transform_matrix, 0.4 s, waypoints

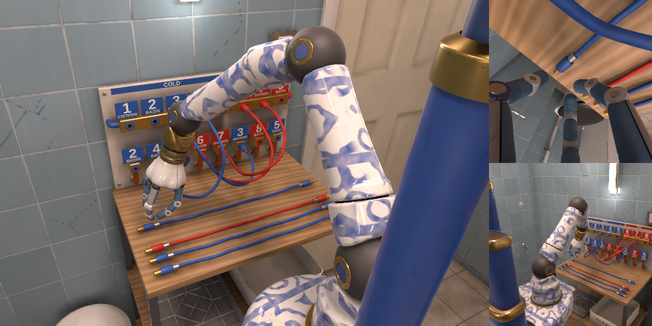R 535 179 67, 4 33 -94, -99 -14 -9, 28, tips 0 -39 147, 12 6 147, -11 7 146. Base. Camera -172 389 675, 70 -46 -54, -52 -85 4
matrix: 0.159 -0.987 0.035 0.535 -0.932 -0.138 0.335 0.179 -0.325 -0.086 -0.942 0.067; gripper: 0.028; thumb: 0.000 -0.039 0.147; index: 0.012 0.006 0.147; middle: -0.011 0.007 0.146
base: 0.000 0.000 0.000

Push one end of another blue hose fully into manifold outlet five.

matrix: 0.150 -0.988 0.039 0.537 -0.934 -0.128 0.335 0.178 -0.326 -0.087 -0.942 0.040; gripper: 0.019; thumb: 0.000 -0.034 0.147; index: 0.007 0.004 0.147; middle: -0.007 0.005 0.146
